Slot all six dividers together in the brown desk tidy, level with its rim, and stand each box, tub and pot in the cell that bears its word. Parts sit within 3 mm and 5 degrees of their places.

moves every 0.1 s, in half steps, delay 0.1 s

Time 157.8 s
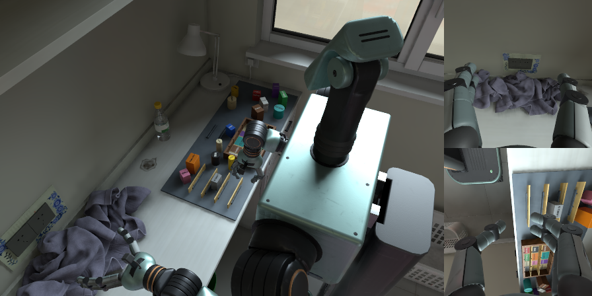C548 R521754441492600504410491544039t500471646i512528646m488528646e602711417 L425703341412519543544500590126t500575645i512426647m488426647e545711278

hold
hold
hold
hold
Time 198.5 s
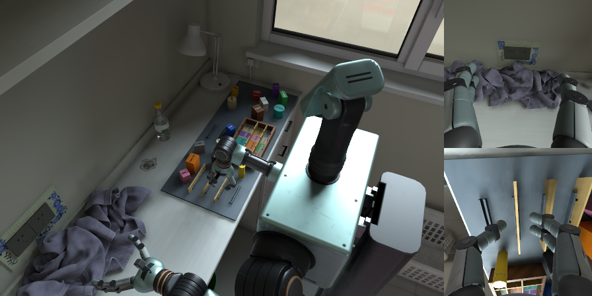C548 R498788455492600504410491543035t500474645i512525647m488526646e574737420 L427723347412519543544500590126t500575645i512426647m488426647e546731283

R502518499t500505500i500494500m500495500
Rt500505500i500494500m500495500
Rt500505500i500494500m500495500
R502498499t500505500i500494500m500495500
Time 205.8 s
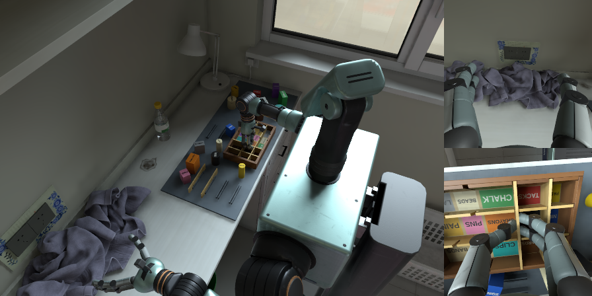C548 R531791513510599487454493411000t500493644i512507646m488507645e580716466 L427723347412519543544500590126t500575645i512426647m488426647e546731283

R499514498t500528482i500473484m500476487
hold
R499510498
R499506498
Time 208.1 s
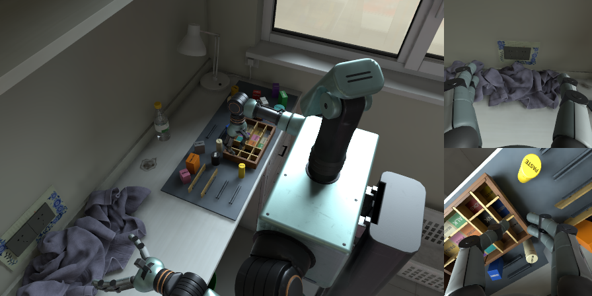C548 R512777495497599489411493455028t500477646i512522647m488523646e583718462 L427723347412519543544500590126t500575645i512426647m488426647e546731283

R432496422505572503500
R429502421507574502500
R430516423507574502500
R434528425506572500500
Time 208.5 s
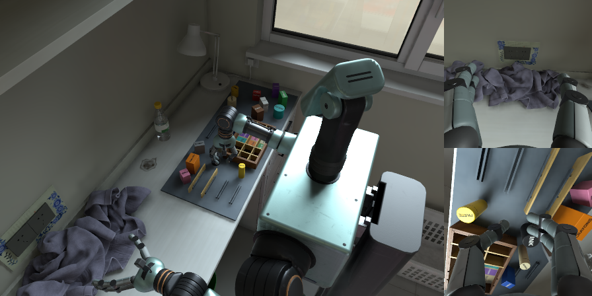C548 R497777479491600498401491506028t500477646i512522647m488522646e575728449 L427723347412519543544500590126t500575645i512426647m488426647e546731283

R449534439504558499500
R464532457504540499500
R482520479503522500500
hold
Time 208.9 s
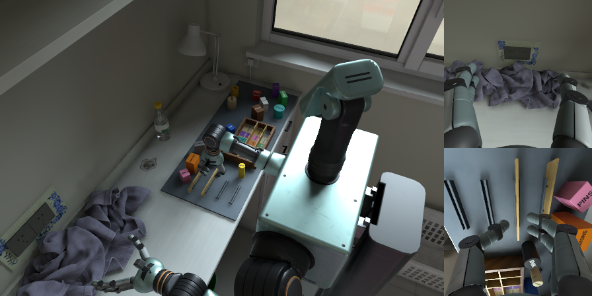C548 R487784467492600504410491542028t500477646i512522647m488522646e563734431 L427723347412519543544500590126t500575645i512426647m488426647e546731283

hold
hold
R503516500t500504500i500495500m500497500
R501534502t500505500m500496500
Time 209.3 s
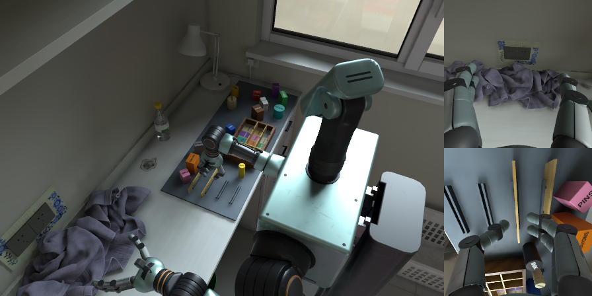C548 R487785468492600504410491543028t500477646i512522647m488522646e563735430 L427723347412519543544500590126t500575645i512426647m488426647e546731283

R500538500t500505500i500495500m500496500
R500532500t500505500i500495500m500496500
R502518499t500505500i500495500m500496500
Rt500505500i500495500m500496500
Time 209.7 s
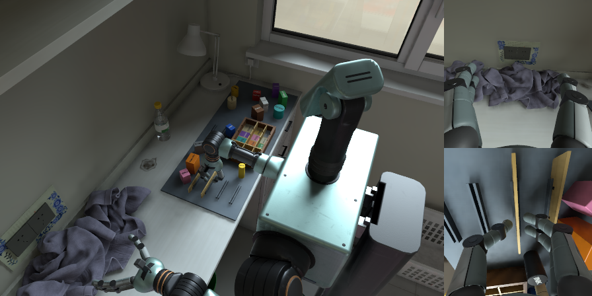C548 R487793468492600504410491543017t500483645i512516647m488518646e562735429 L427723347412519543544500590126t500575645i512426647m488426647e546731283

Rt500505500i500494500m500496500
Rt500505500i500495500m500496500
Rt500505500i500494500m500496500
Rt500505500i500494500m500496500
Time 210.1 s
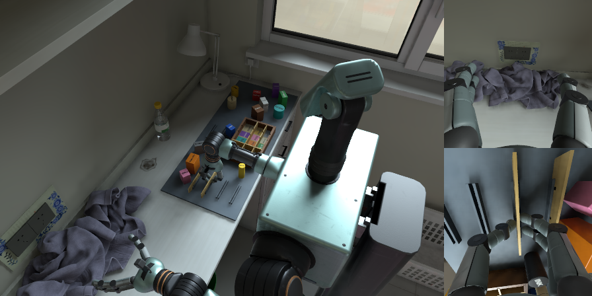C548 R487793468492600504410491543005t500489646i512510647m488513646e562735429 L427723347412519543544500590126t500575645i512426647m488426647e546731283

Rt500501500i500499500m500496501
R502496499m500496500
R502482499t500500499m500495500
R502462499t500502499i500497499m500499500
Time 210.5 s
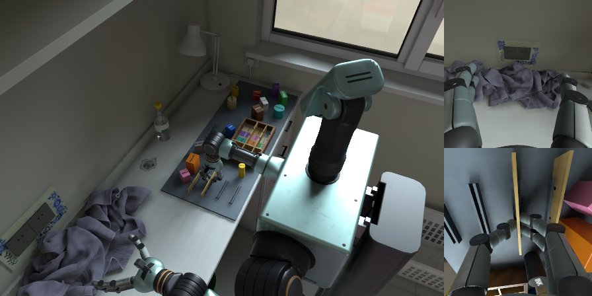C548 R487793468492600504410491543002t500490646i512509648m488509647e562735429 L427723347412519543544500590126t500575645i512426647m488426647e546731283

R503436500t500514494i500488495m500491496
R503418500t500526486i500479490m500483491
R509412508500508500500t500532479i500474485m500476486
R519418523500520500500
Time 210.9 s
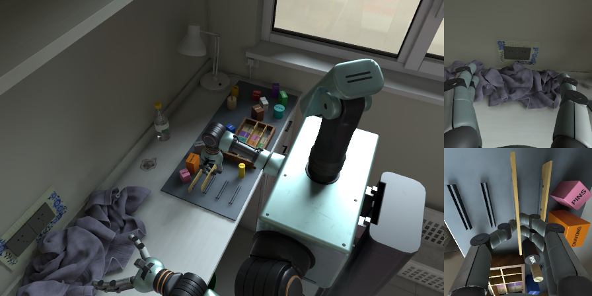C548 R487779468492600504411491544000t500493645i512507647m488508646e563734431 L427723347412519543544500590126t500575645i512426647m488426647e546731283

R543448548500540500500i500474485m500476486
R563480572500556500500
R575496586498566501500
R576498588498568501500
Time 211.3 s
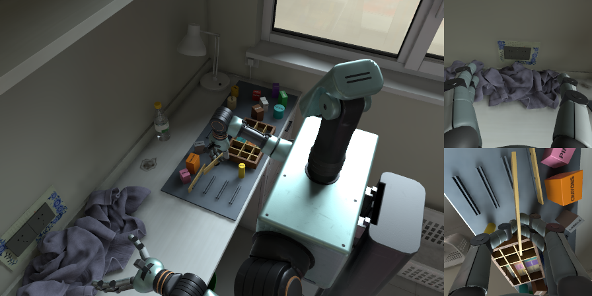C548 R497770479493600507429490569000t500493645i512507647m488508646e570731443 L427723347412519544544500590126t500575645i512426647m488426647e546731283

R576498585500568500500
R576498585500568500500
R573500585500568500500
R575502586500568500500
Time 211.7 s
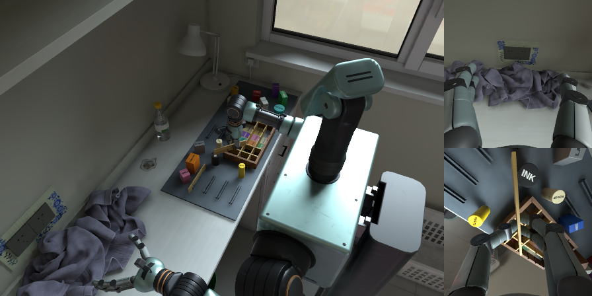C548 R513770498497600509470491595000t500493645i512507647m488508646e586720459 L427723347412519544544500590126t500575645i512426647m488426647e546731283

R572508583500566500500
R573514585501568502500
R572518583501568502500
R567522574502562499500
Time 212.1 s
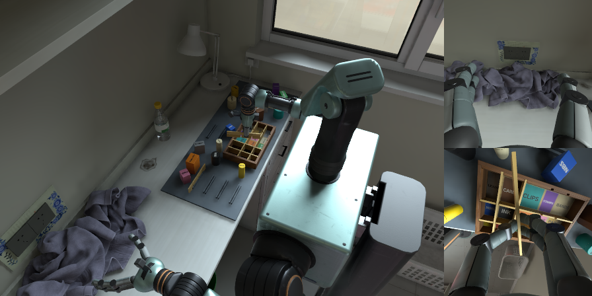C548 R528773516501600509519491598000t500493645i512507647m488508646e595708470 L427723347412519544544500590126t500575645i512426647m488426647e546731283

R549532553502542499500
R525540526501518502500
R509528508
hold
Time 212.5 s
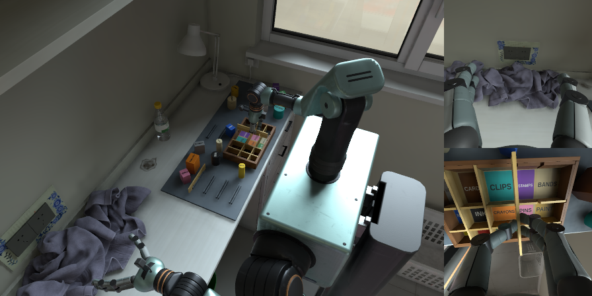C548 R537780526503600508544491590000t500493645i512507647m488508646e595706471 L427723347412519543544500590126t500575645i512426647m488426647e546731283

hold
R500498494502500499500
R500498497
hold
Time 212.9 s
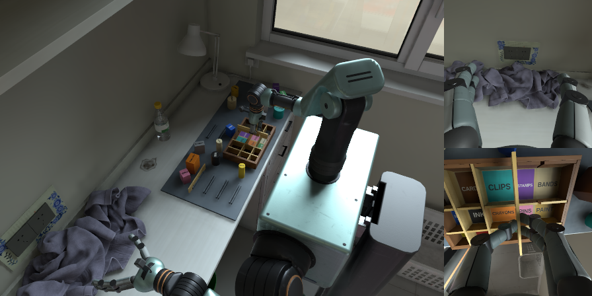C548 R537781526504600509543490590000t500493645i512507647m488508646e595706471 L427723347412519543544500590126t500575645i512426647m488426647e546731283

hold
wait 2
R502496496
hold
R502496496
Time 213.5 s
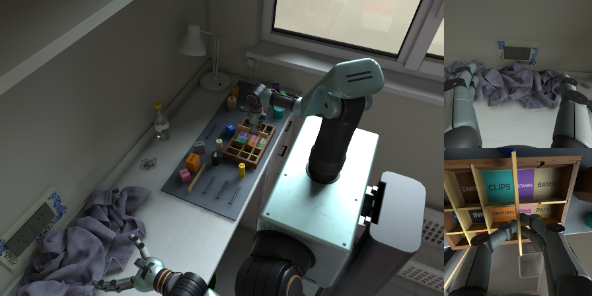C548 R537781526504600509543490590000t500493645i512507647m488508646e594707471 L427723347412519543544500590126t500575645i512426647m488426647e546731283

hold
R500496497
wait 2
R502500499
R502504499502502499500
